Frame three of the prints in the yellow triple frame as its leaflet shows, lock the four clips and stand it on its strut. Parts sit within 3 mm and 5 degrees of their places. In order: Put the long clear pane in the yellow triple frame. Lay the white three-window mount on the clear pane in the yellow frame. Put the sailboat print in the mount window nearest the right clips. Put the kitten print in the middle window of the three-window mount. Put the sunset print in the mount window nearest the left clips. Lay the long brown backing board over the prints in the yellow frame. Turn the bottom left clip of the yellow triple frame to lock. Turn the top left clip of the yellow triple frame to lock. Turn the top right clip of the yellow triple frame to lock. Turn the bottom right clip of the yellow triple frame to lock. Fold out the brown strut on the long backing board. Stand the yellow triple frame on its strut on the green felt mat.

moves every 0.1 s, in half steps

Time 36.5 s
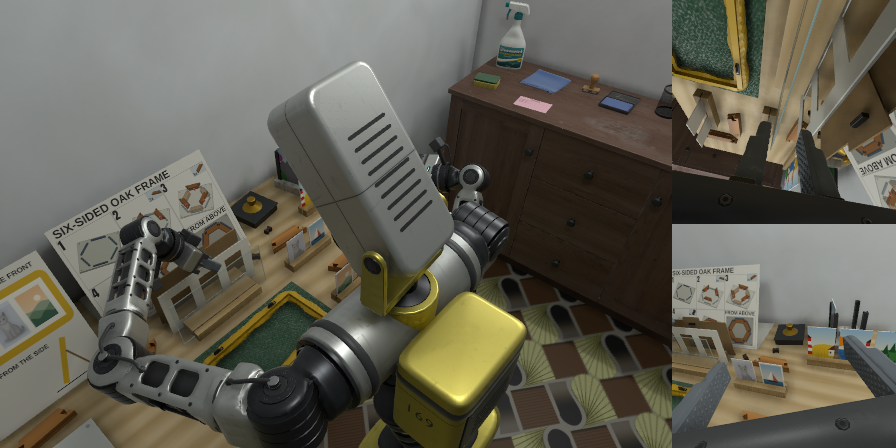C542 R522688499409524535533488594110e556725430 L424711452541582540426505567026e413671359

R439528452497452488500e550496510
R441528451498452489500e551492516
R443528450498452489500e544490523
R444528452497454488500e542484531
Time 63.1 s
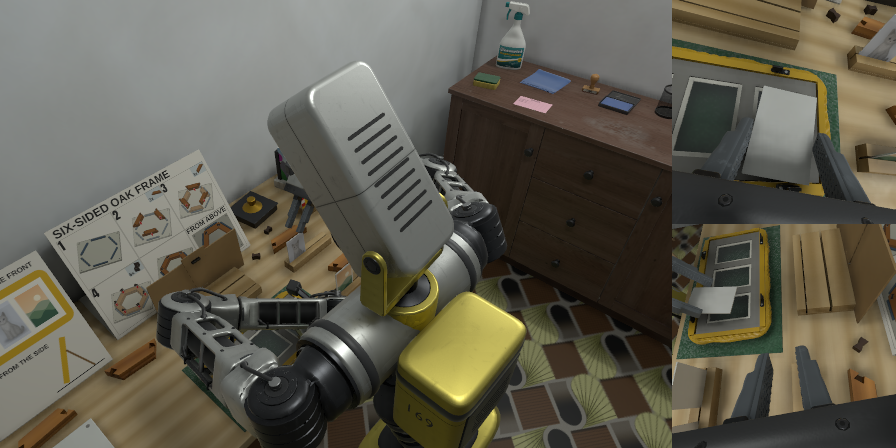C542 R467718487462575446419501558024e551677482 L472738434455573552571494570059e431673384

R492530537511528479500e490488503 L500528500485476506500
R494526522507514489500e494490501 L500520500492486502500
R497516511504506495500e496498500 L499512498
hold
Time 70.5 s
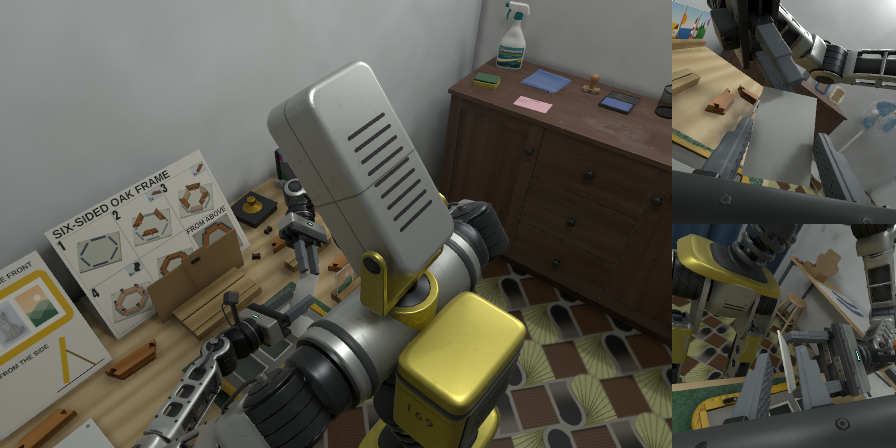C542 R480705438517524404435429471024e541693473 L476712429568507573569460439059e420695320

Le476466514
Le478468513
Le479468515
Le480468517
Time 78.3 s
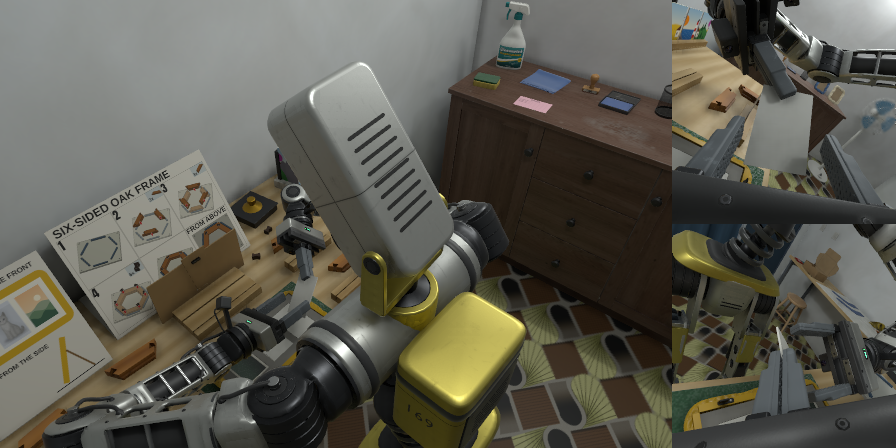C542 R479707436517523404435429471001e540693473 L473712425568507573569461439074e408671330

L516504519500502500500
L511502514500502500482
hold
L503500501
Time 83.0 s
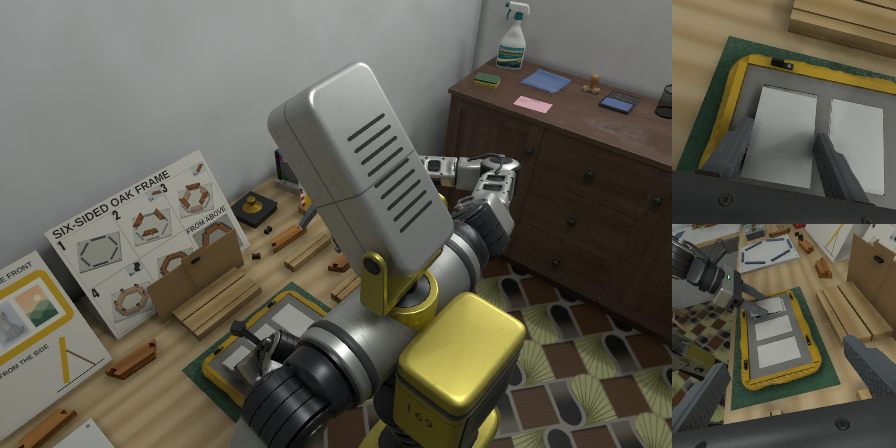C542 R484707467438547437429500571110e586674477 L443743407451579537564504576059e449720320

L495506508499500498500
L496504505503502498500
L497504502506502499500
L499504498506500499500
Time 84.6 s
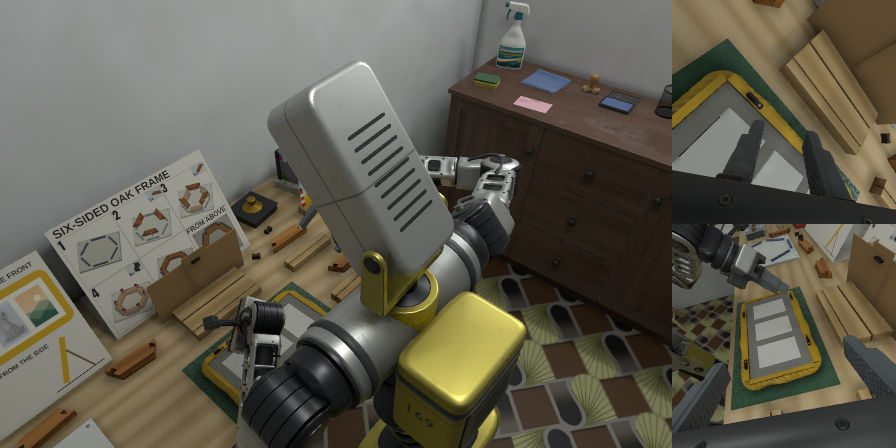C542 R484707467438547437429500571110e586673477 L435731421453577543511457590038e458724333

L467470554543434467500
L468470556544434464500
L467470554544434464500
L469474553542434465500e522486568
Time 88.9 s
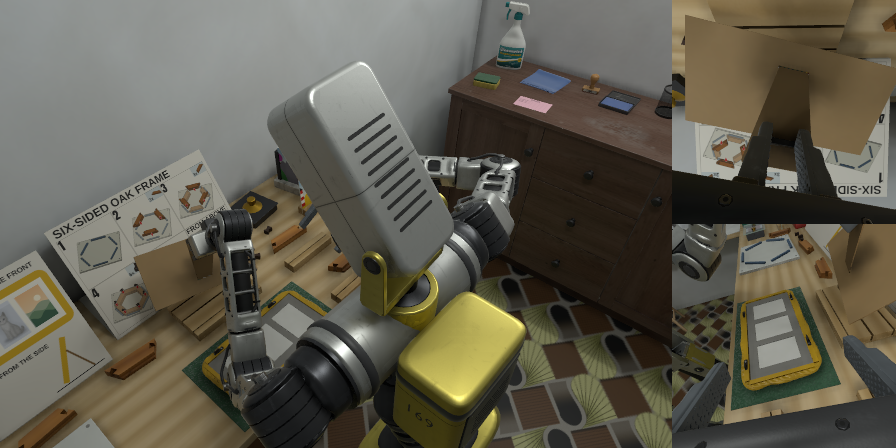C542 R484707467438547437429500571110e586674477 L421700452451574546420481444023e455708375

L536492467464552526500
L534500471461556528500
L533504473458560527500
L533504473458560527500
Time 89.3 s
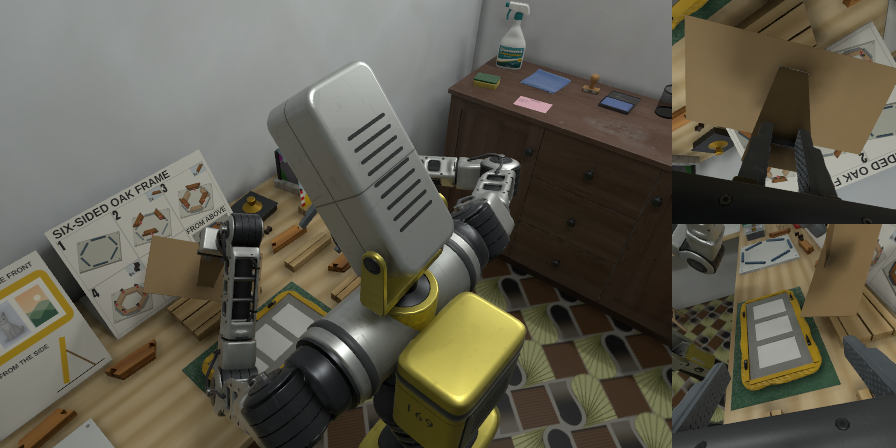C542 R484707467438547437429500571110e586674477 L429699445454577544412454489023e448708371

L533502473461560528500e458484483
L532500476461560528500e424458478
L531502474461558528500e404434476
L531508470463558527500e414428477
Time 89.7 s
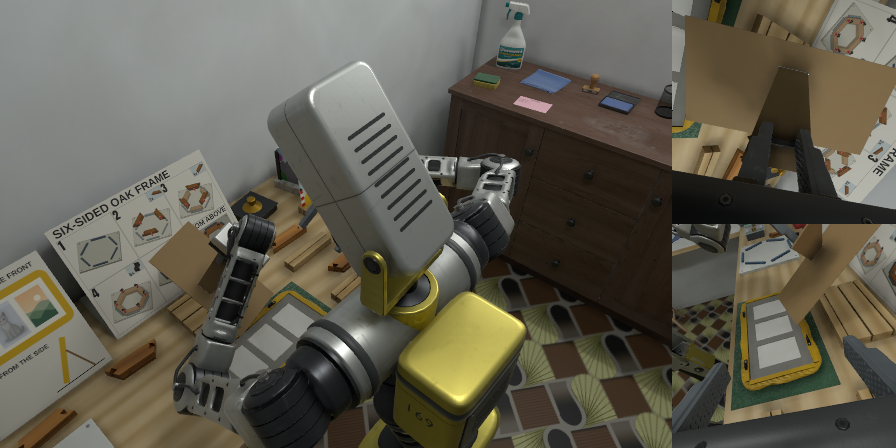C542 R484707467438547437429500571110e586673477 L436699440455580541431440542023e433699366

L535512470463562524500e425424480
L538514470463564524500e431414483
L538514470465564523500e442406488
L538516470464564521500e451402492
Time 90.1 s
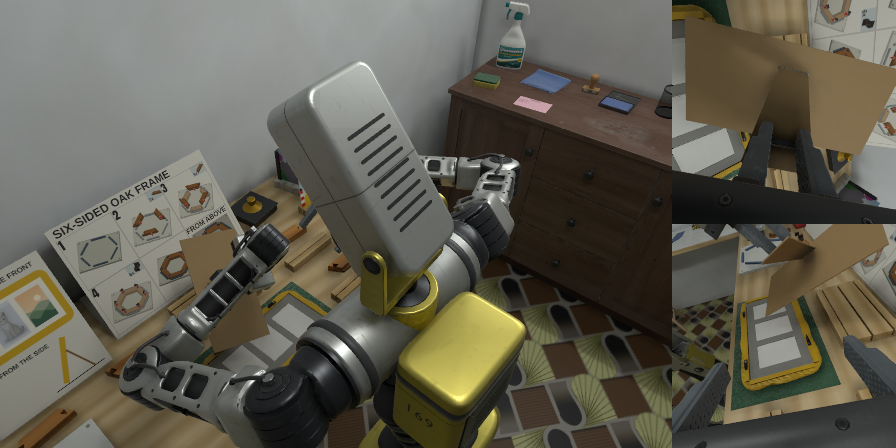C542 R484707467438547437429500571110e586674477 L444702433458582540473447581023e419681363

L537516469464562521500e467398503
L537516469466562520500e482410509
L537516469467564522500e491442508
L537516469467564522500e501466513
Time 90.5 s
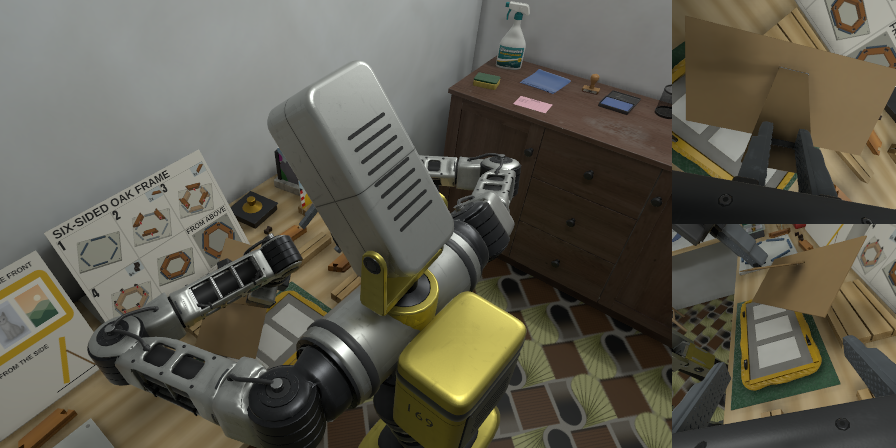C542 R484707467438547437429500571110e586674477 L452706426462585536523471593023e414664364

L538520470466560520500
L536526471468554517500
L531540474472542507500
L524552478477526497500
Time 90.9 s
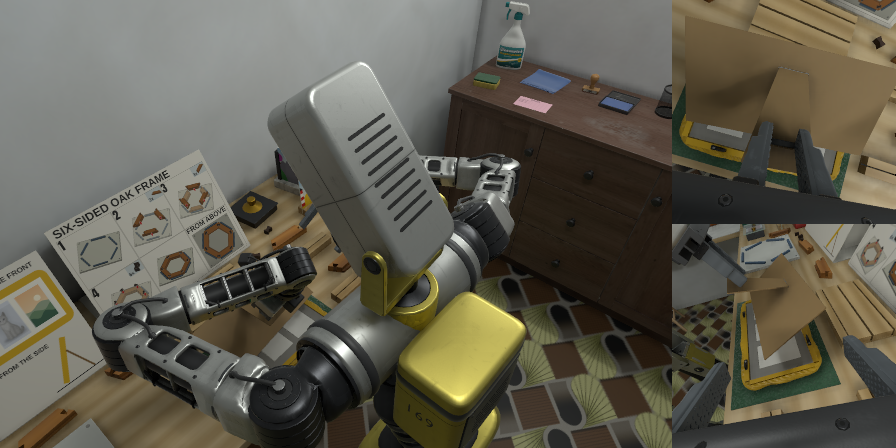C542 R484707467438547437429500571110e586674477 L459712419465589530561497580023e415661367

L519552484484512493500
L513542490490504492500
L507524496
L501510497499498498500
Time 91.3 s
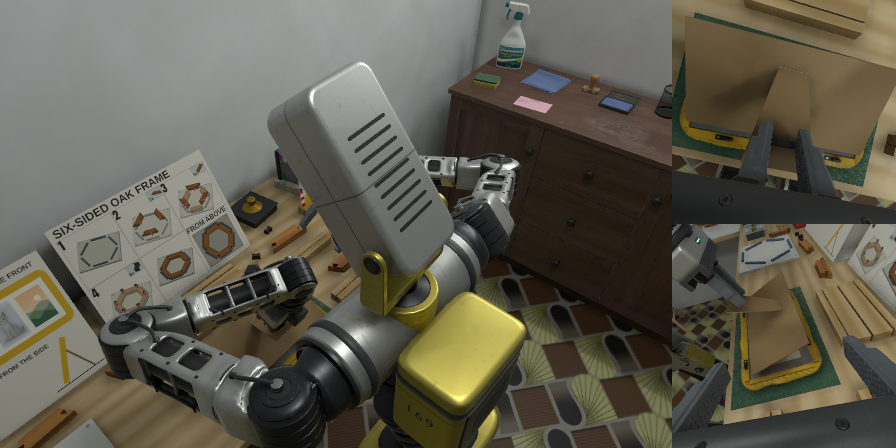C542 R484707467438547437429500571110e586674477 L462721417471593524565500576023e416666367

L500500500
hold
hold
hold
L500504500499500498500
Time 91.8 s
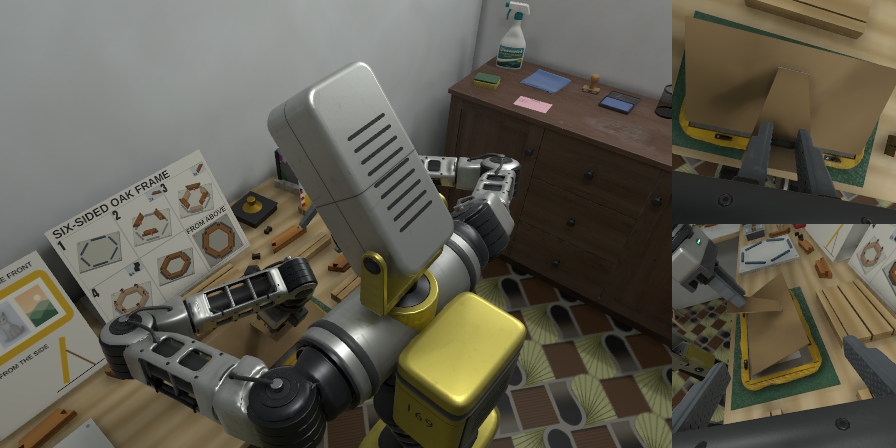C542 R484707467438547437429500571110e586674477 L462721417471593524564500577023e416666367

L500510500495500496500
L501514502492500495500
L504514502492500495500
L503510501496500493500
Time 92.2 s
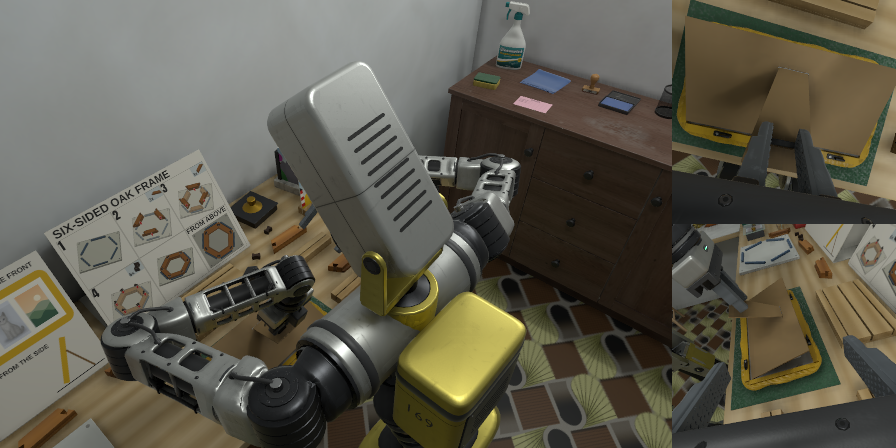C542 R484707467438547437429500571110e586674477 L463725417475595519564502576023e416667367

L498506501498500492500
L496504500498500492500
L496504500498500492500
L497506502496500493500
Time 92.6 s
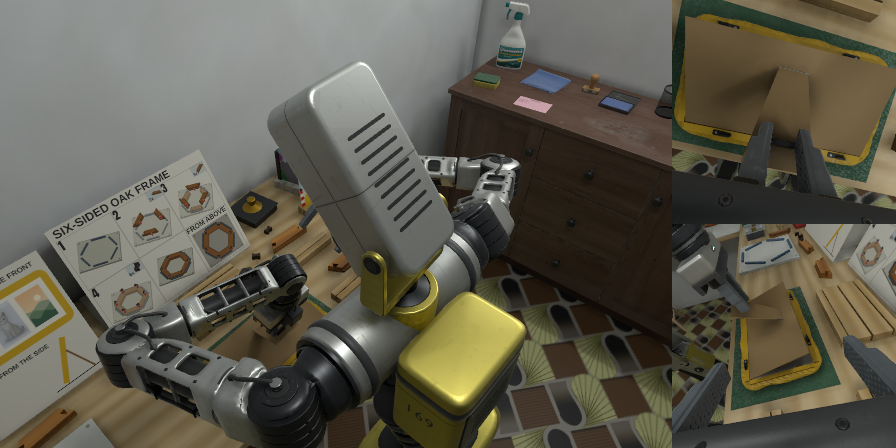C542 R484707467438547437429500571110e586674477 L462726417481597517564499576023e415668365

L497510502497500495500
L498520501500500500500
L500528500506500506500
L503530498509500511500
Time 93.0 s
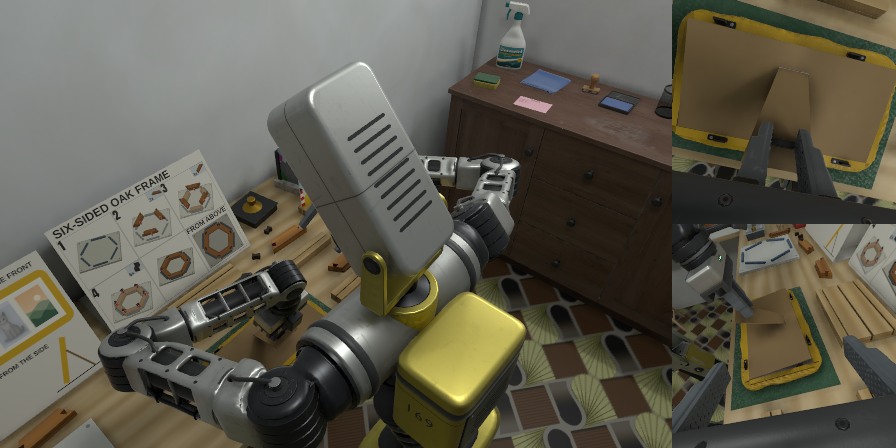C542 R484707467438547437429500571110e586674477 L461730418479596518564499576023e415670364

L505528497510500513500
L504526495512500516500
L504526495517500520500
L506524494521500523500
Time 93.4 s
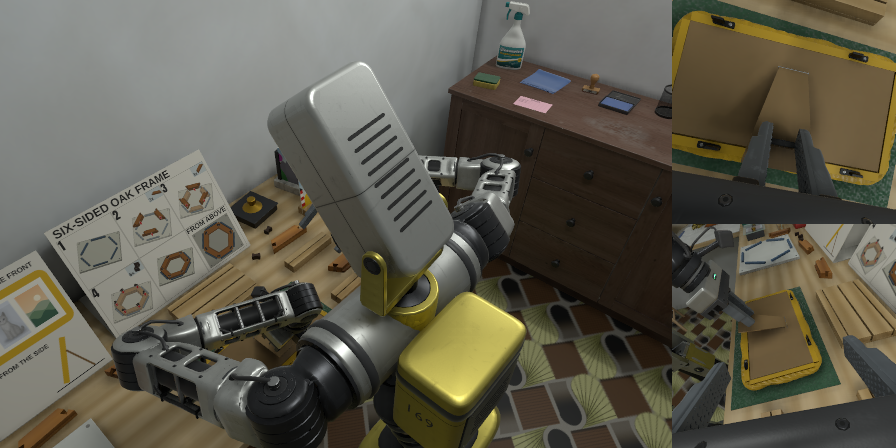C542 R484707467438547437429500571110e586674477 L463736417467590529565500576023e418674366

L508524493521500527500
L506524494521500527500
L507524496520500525500
L505520497517500520500
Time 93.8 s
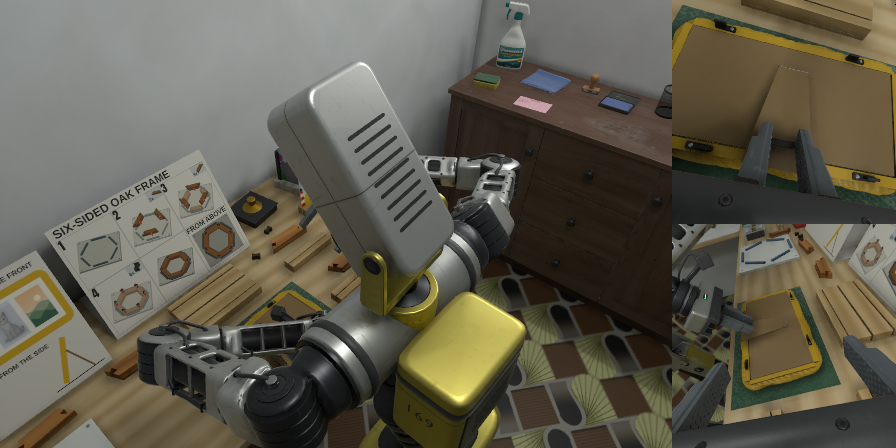C542 R484707467438547437429500571110e586674477 L464741416450576542564500576023e424681372

L503514498512500516514
L502506499507500508511
L500502500
hold
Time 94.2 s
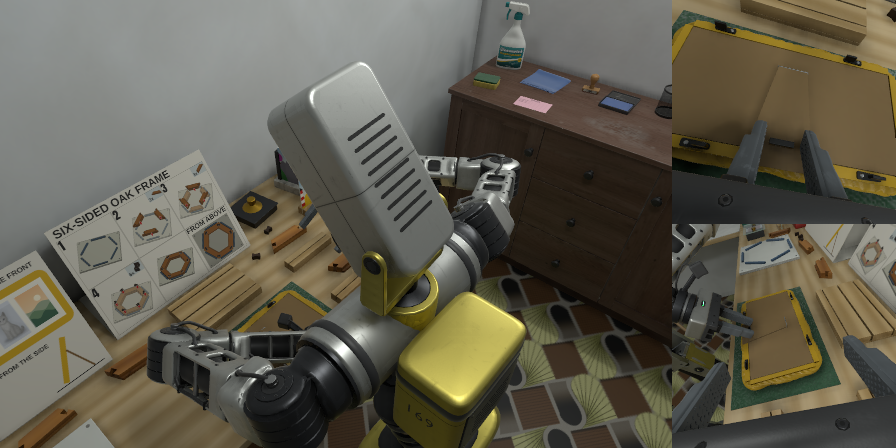C542 R484707467438547437429500571110e586674477 L464743415447571545564499576034e426683373

L499498498
L500490500
L500480500
L499472494
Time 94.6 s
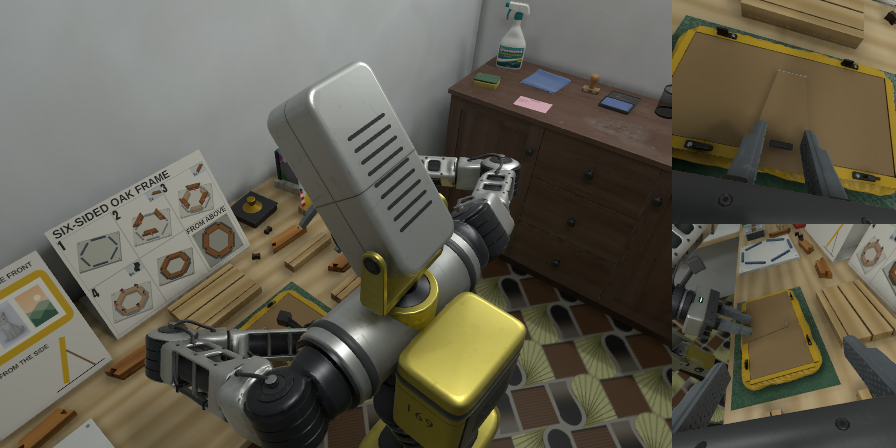C542 R484707467438547437429500571110e586674477 L464740415447572545565499576034e426682373

L496470486497502499500
L492482467496506498500
L489498451495506496466
L486510441497508495500
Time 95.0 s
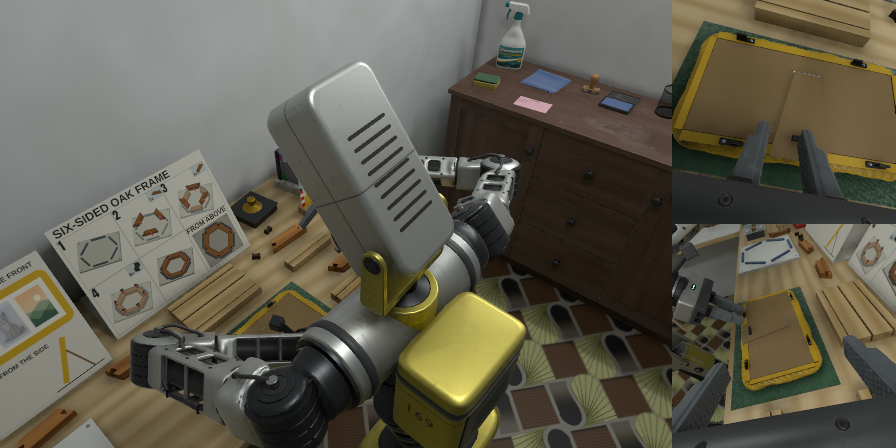C542 R484707467438547437429500571110e586674477 L462737407450574545567500574013e421679369

L486512441495508496500
L489510451495506496500
L493508465495504496500
L496504481
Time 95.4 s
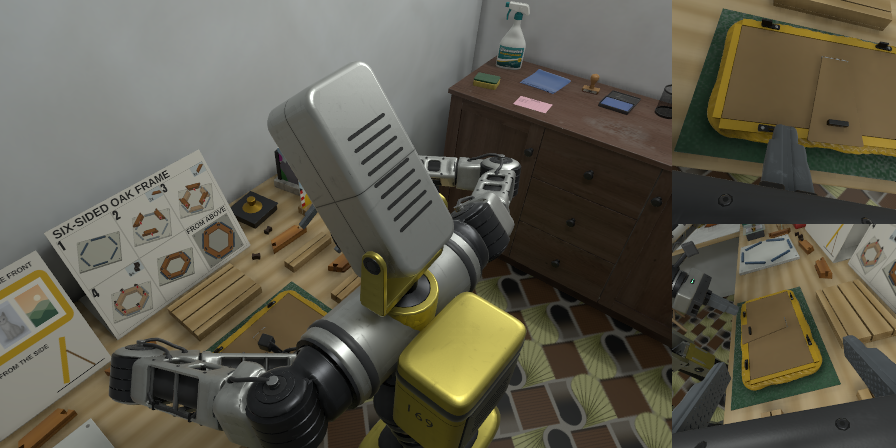C542 R484707467438547437429500571110e586674477 L460739398455577545571500571000e416678361

hold
L500500500500500500500
hold
L498502501
L497512502
L496520505
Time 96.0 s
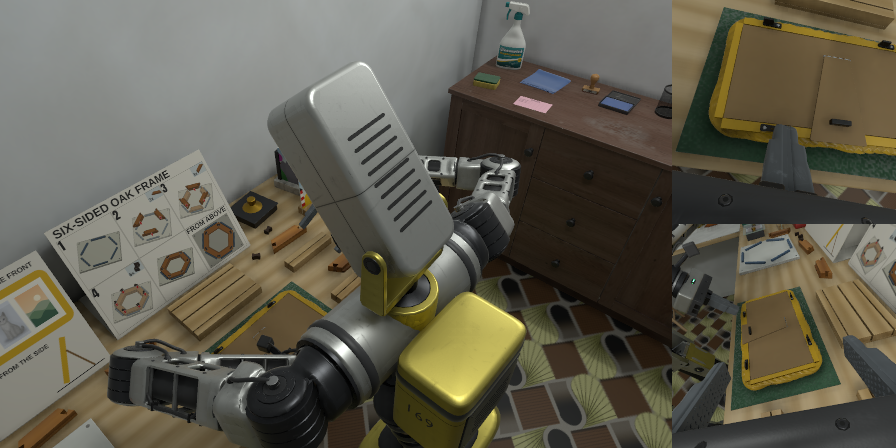C542 R484707467438547437429500571110e586674477 L460740398455577545571500571000e416678361

L494520510
L490516515
L485508514
L478502511
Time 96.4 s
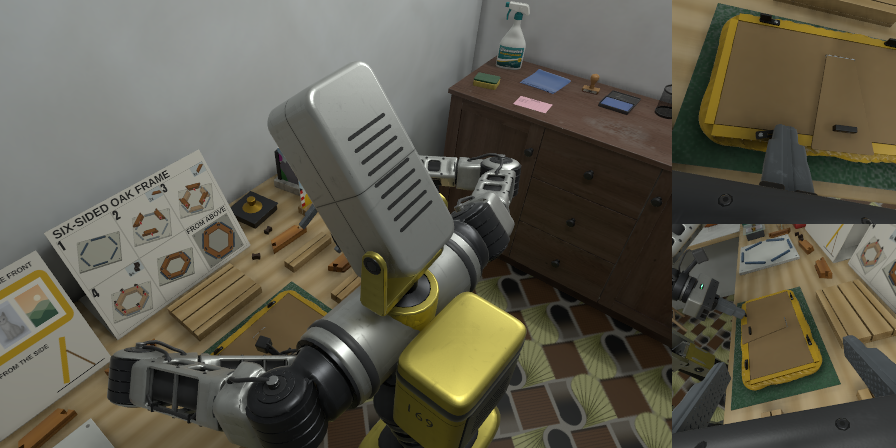C542 R484707467438547437429500571110e586674477 L458743400455577545571500571000e416678360

L475502505
L478502502
L485500498
L492498498
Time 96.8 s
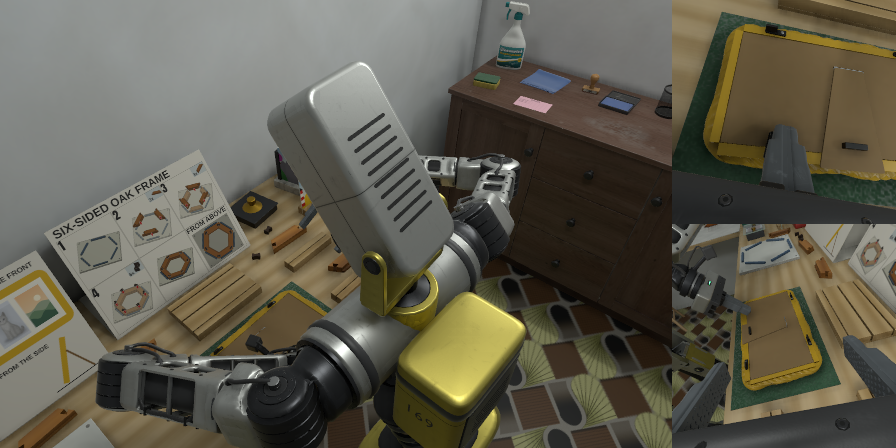C542 R484707467438547437429500571110e586674477 L453743401455577545571500571000e413675357

L497486502
L493476509
L471478522
L442486535e481452476
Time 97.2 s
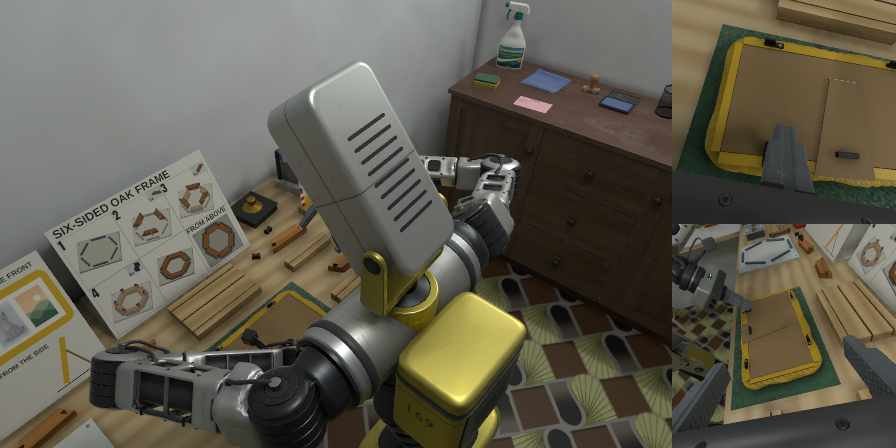C542 R484707467438547437429500571110e586674477 L450740403455577545571500571000e412671356

L421494543e479446468
L411498546
L408500545
L412502543
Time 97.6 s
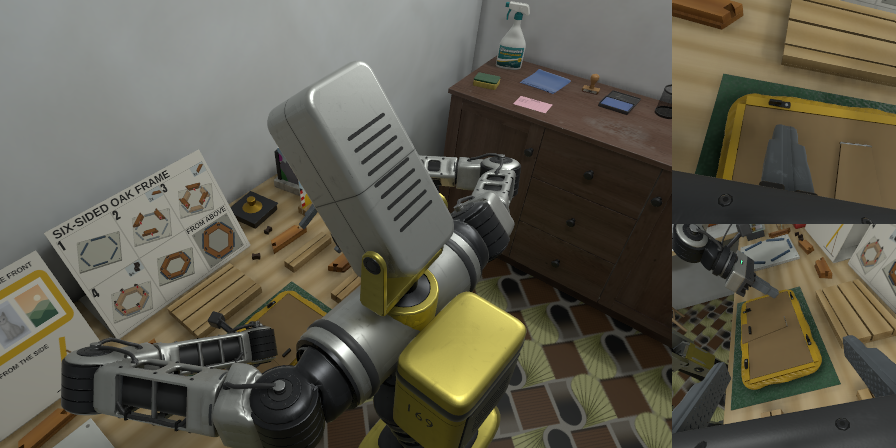C542 R484707467438547437429500571110e586674477 L432739413455577545571500571000e408661349

L428510536
L449516524
L478518506
L501518490
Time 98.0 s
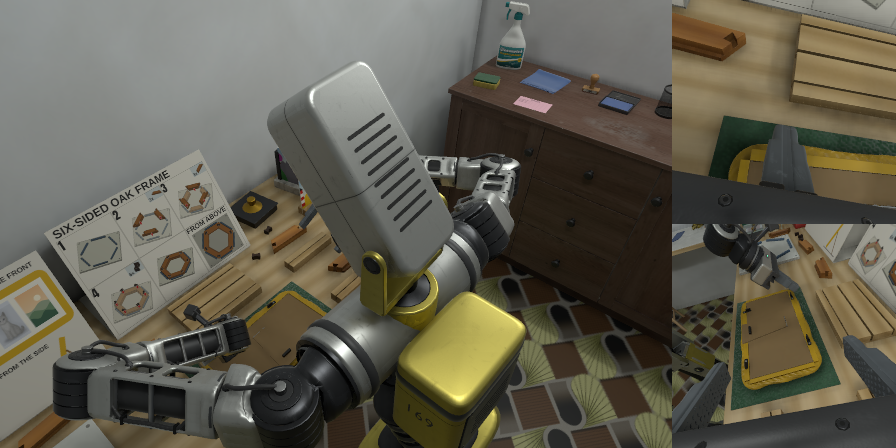C542 R484707467438547437429500571110e586674477 L420742418455577545571500571000e407660347

L517510485
L522504487
L524502493
L522502498
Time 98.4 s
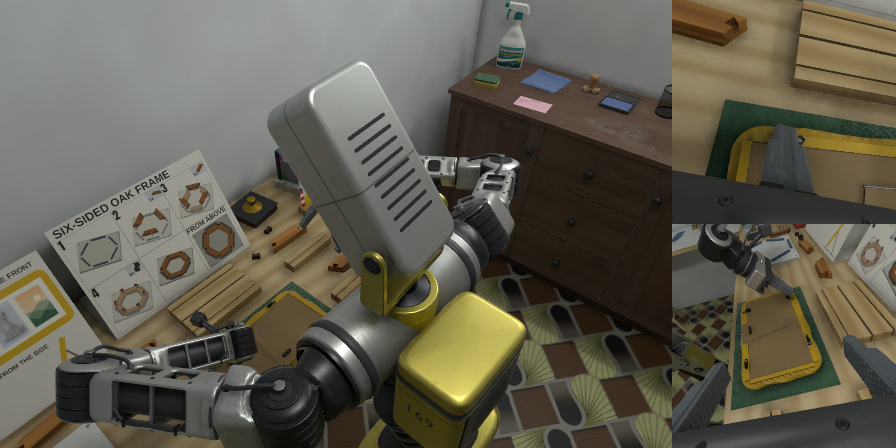C542 R484707467438547437429500571110e586674477 L424743416455577545571500571000e408662347

L517500501
L509498504
L503490501
L499482498
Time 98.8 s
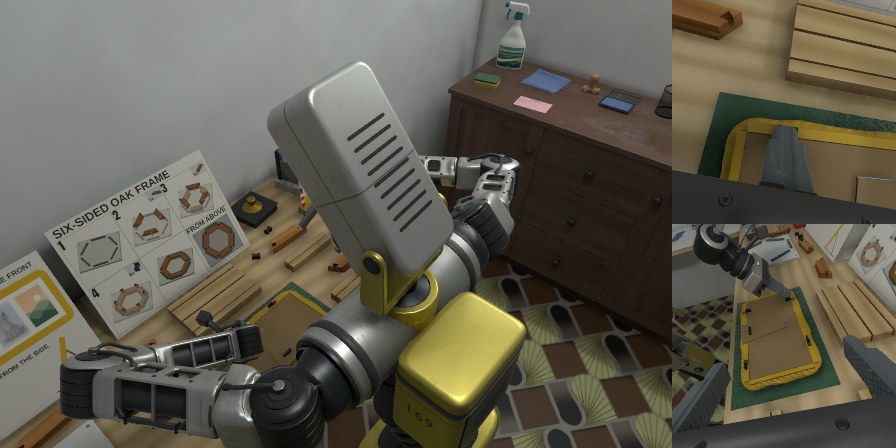C542 R484707467438547437429500571110e586674477 L427743416455577545571500571000e408662348

L495478496
L495482496
L498490497
L499496498
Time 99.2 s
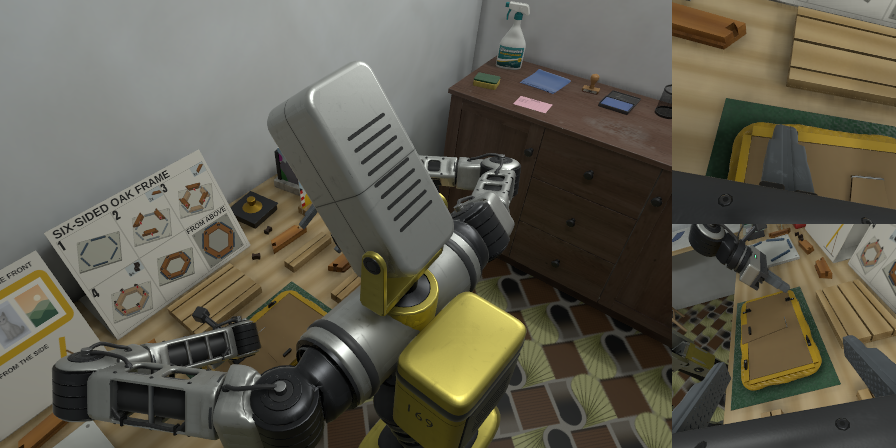C542 R484707467438547437429500571110e586674477 L426739415455577545571500571000e407660346

hold
hold
L513500525500506500500
L528500551500510500500
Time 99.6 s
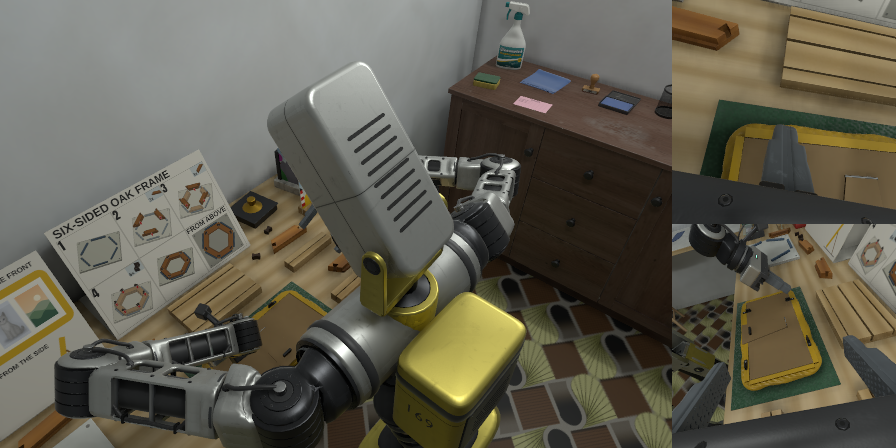C542 R484707467438547437429500571110e586674477 L428739418456577546573500569000e408660348

L541500573500516500500e519502568
L548502585500518500500e524498576
L551500593500520500500
L553500592502520499500
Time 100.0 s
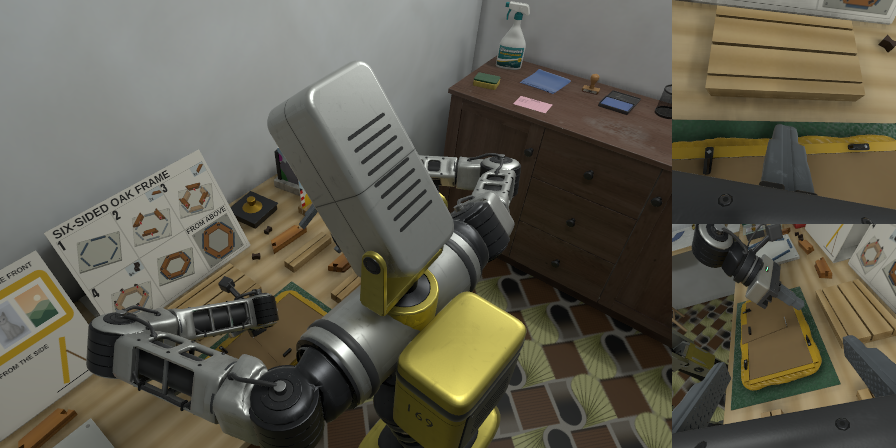C542 R484707467438547437429500571110e586673477 L438739437463577552581500558000e413660363

L549502587502520499500
L545506576500518500500
L532516546500512500500
L521524516
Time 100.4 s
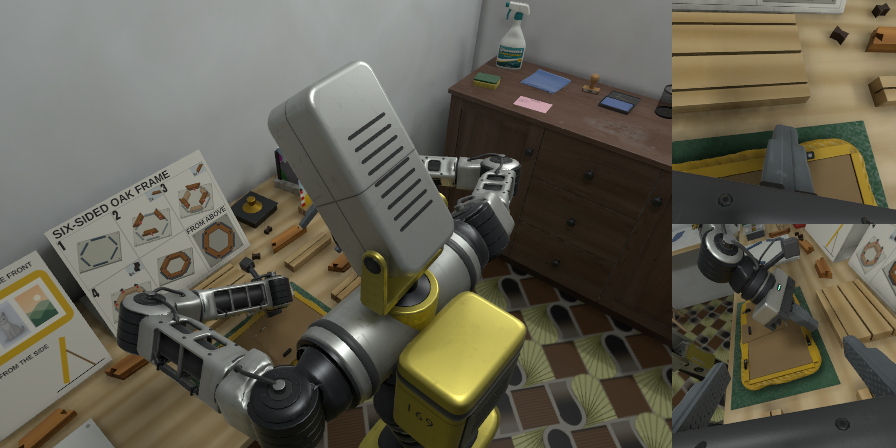C542 R484707467438547437429500571110e586673477 L447741450468577555587500550000e420663375

L521518499
L525508495
L525502492
L524500490
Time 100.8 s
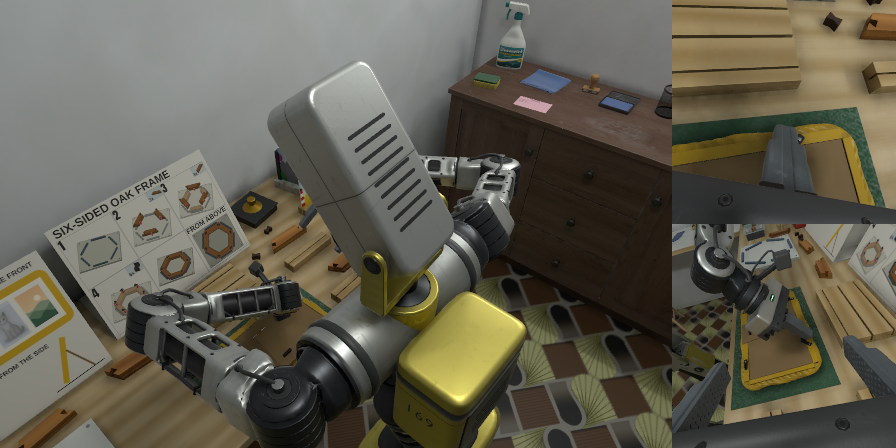C542 R484707467438547437429500571110e586673477 L451743449468577556587500549000e422665376

L521500492
L518500494
L513500499
L508498502
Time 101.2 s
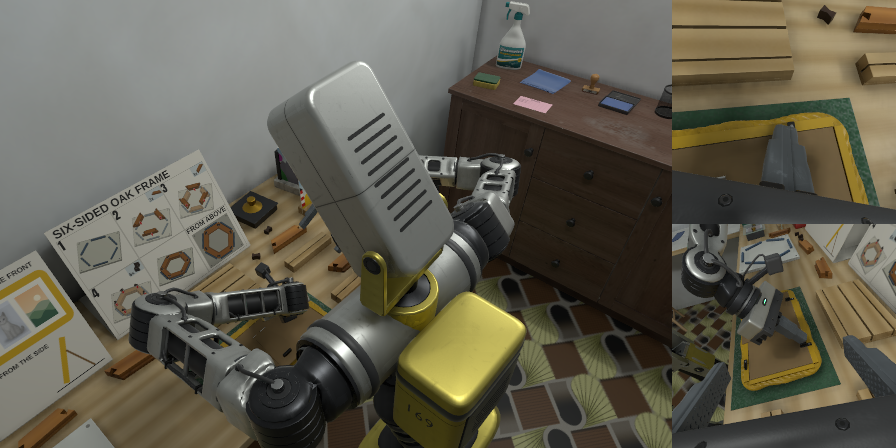C542 R484707467438547437429500571110e586674477 L455743448468577556587500549000e423666378

L505488497
L510476489
L535478477500496500500
L566486466500494500500
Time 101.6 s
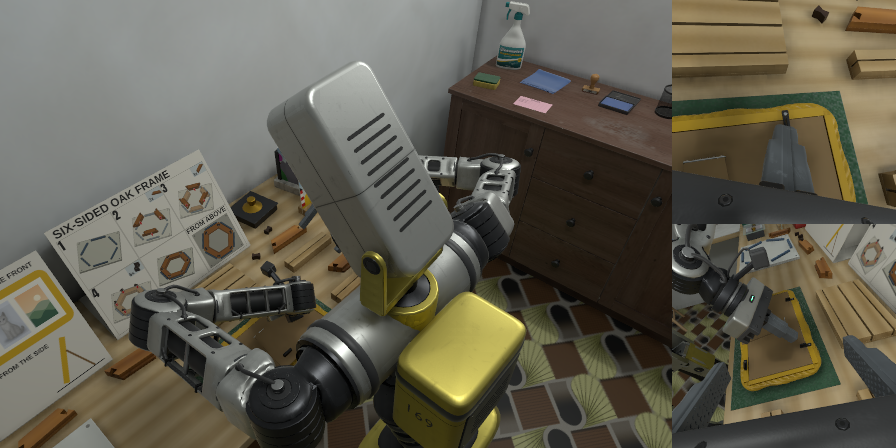C542 R484707467438547437429500571110e586674477 L461739444468577555586500551000e423665378

L589496458500494500500
L597500459501492502500
L598502458500492500500e561532548
L593504461500494500500
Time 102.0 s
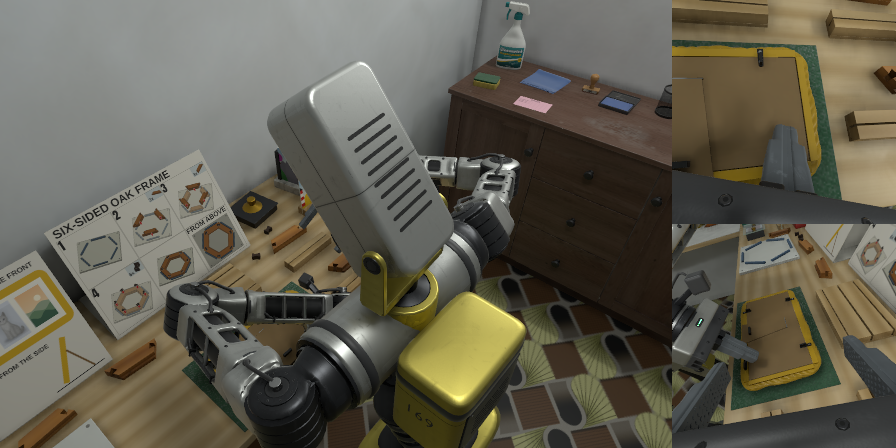C542 R484707467438547437429500571110e586674477 L481739435465577554583499555000e433671387

L564514471498496501500
L533524485
L501522497500498500500
L481512504
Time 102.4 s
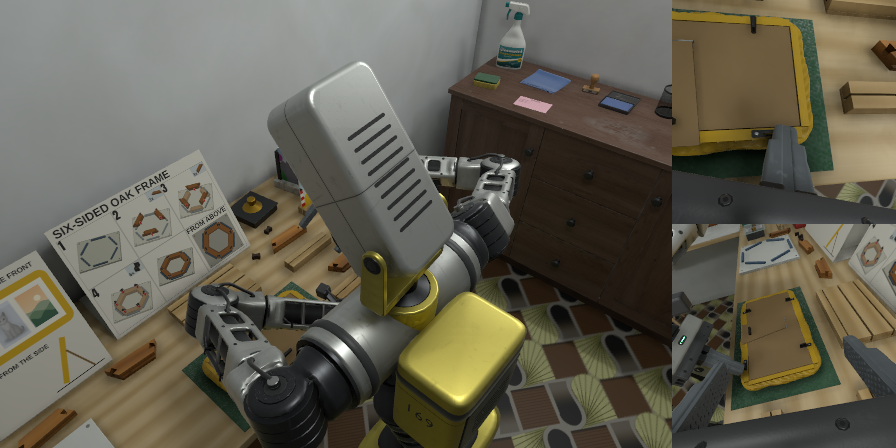C542 R484707467438547437429500571110e586674477 L487743432464577553582500557000e441676390

L472504507
L471502506
L474502504
L480500505
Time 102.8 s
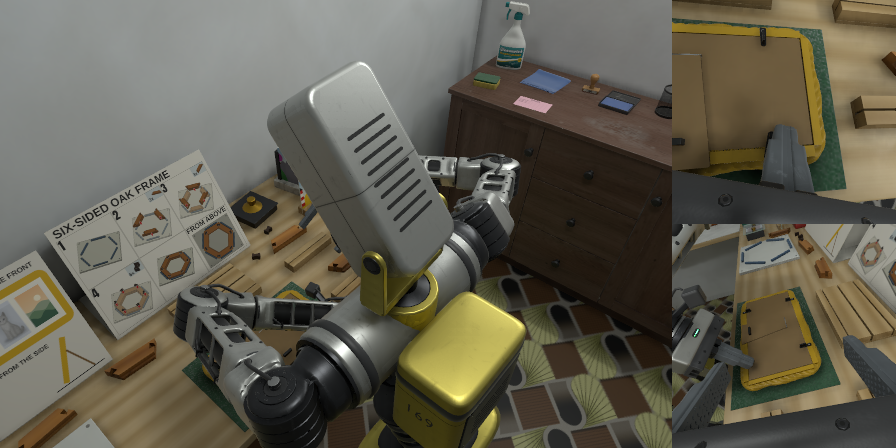C542 R484707467438547437429500571110e586674477 L482743433464577553582500557000e437675388

L486500504
L490498503
L495488503500498500500
L498476504500492496522
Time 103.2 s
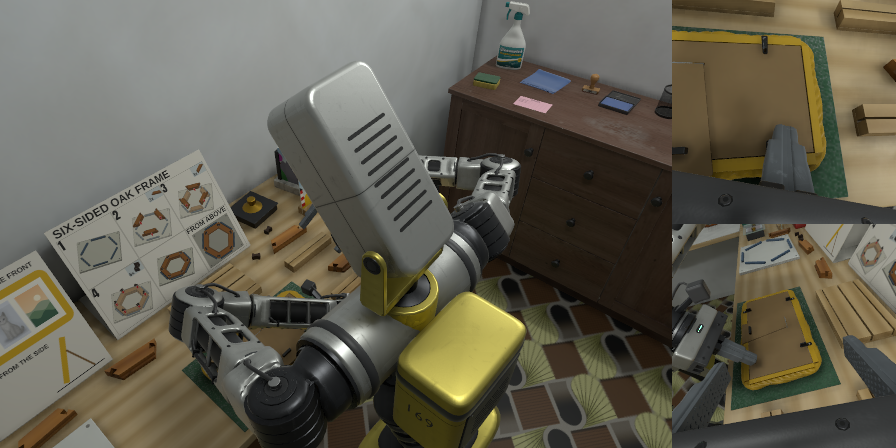C542 R484707467438547437429500571110e586674477 L480741434463577553582499558000e435674387

L493476492499472487500
L483486480498450478500
L479496473499436470500
L475500470498430469500
